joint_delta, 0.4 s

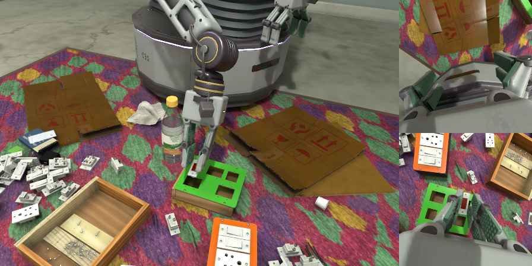R joints 1 15 -10 61 -9 -50 75, 461 -426 120, 22 -35 -91, -85 -53 -1, 20. L joints 15 13 -62 92 19 -88 61, 349 -34 286, 0 0 -100, 0 -100 0, 112. Torso joints 16. Camera 799 -706 533, -60 51 -61, 62 79 5

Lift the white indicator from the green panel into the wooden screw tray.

R424554548664556424466490
